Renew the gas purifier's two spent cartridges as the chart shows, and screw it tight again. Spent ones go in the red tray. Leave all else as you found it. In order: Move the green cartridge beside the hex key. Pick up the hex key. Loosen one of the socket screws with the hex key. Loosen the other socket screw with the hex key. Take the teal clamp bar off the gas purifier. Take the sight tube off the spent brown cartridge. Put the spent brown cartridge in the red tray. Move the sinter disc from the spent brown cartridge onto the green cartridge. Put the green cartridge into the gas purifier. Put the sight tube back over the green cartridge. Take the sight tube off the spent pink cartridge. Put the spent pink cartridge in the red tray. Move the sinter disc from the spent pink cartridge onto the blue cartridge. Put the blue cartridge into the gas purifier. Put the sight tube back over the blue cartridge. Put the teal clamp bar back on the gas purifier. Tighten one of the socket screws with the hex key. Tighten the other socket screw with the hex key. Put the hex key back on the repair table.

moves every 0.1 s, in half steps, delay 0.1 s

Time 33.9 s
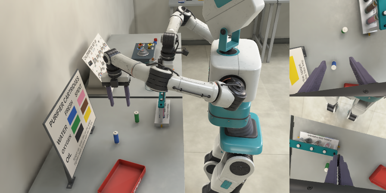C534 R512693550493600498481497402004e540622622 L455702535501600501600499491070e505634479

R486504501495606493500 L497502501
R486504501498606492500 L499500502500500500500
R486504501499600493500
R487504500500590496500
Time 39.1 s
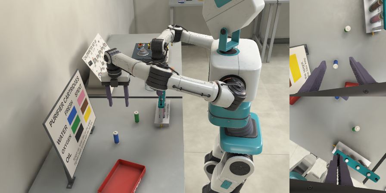C534 R506700552500600500483500598004e529646622 L455702535500600500600500491070e505633479

R500502504500594500500
R502502505500588500500
R500502504500554500500
R499504502500518500500
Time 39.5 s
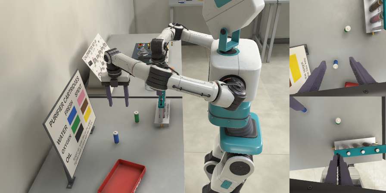C534 R506700553500600500540500591004e530644623 L455702535500600500600500491070e505633479

R500508500
R500510500
hold
hold
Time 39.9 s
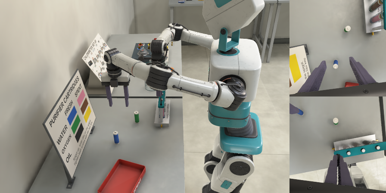C534 R506701553500600500541500591004e530644623 L455702535500600500600500491070e505633479

R499502497500460500500
R500502496500418500500
R501502494500404500500
R501502494500402500500e497506494
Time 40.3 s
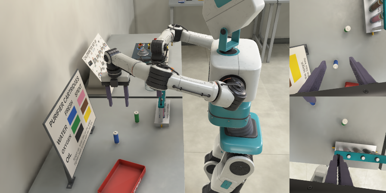C534 R505701552500600500494500600004e529646622 L455702535500600500600500491070e505633479

R501502494501400498500
R503500495501408498500
R502494496500448500500
R500488500498494499500
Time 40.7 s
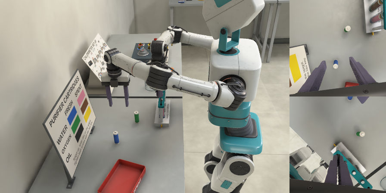C534 R506701551500600501440500580004e529647621 L455702535500600500600500491070e505633479

R499488502500546500500
R497494505500586500500
R499498506500602500500
R499500506500604500500
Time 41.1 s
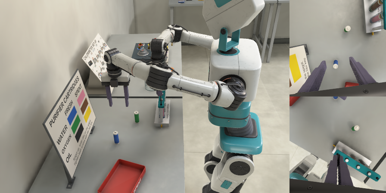C534 R505700552500600500478500597005e529646621 L455702535500600500600500491070e505633479

R501502507500604500500
R502500505500604500500
R503500506500604500500e508478506
R504500505500604500500
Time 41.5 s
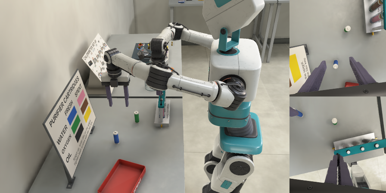C534 R506700553500600500562500579005e531642623 L455702535500600500600500491070e505633479

R505500503500604500500
R505500503500604500500
R505500503500604500500
R506500501500604500500
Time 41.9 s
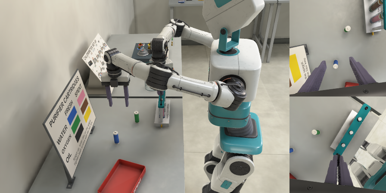C534 R507700554500600500598500521005e532639624 L455702535500600500600500491070e505633479

R507500499500604500500
R505502498500604500500
R506500497500604500500e511472497
R505500496500598500500
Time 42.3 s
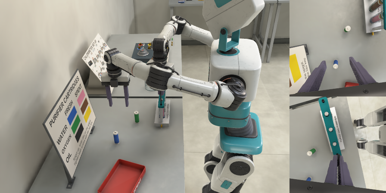C534 R508700554501600500583499445004e533635624 L455702535500600500600500491070e505633479

R502502496500560500500
R500504500500520500500
R502508501
R500508500
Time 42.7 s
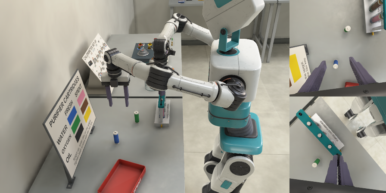C534 R509701553500600500558500418004e535632624 L455702535500600500600500491070e505633479

R500506500
R500502500500500500500
hold
hold
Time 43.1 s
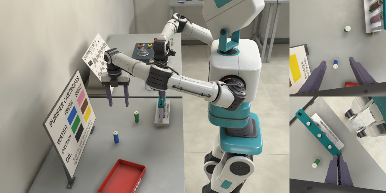C534 R509701553500600500558500418004e535632624 L455702535500600500600500491070e505633479

R499502502500454500500
R496502503500410500500
R494502503500396500500
R495502502498394499500
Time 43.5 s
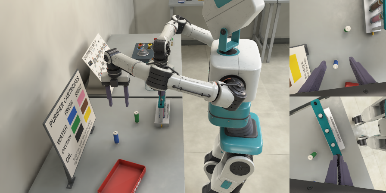C534 R508701554500600500591500458005e533636624 L455702535500600500600500491070e505633479

R493502501498394499500
R494502499500394500500
R495502497500394500500
R495502497500392500500e494514494
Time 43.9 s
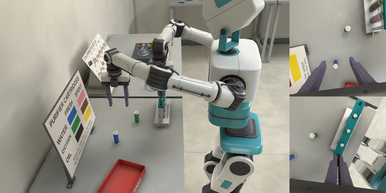C534 R507701554500600500596500527005e532640625 L455702535500600500600500491070e505633479

R496502495500392500500
R497502494500394500500
R497502494501394498500
R498502492501392498500
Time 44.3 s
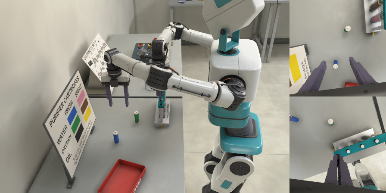C534 R506701553500600500548500588005e531643624 L455702535500600500600500491070e505633479

R499502493498392499500
R501502494498394499500
R503502495500394500500
R503500495500402500500
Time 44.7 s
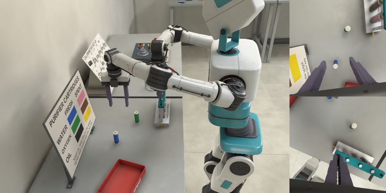C534 R506701552500600500460500592005e529647622 L455702535500600500600500491070e505633479

R502494496500442500500
R501488498500492500500
R499488502500550500500e504484502
R497494505500594500500e506478506
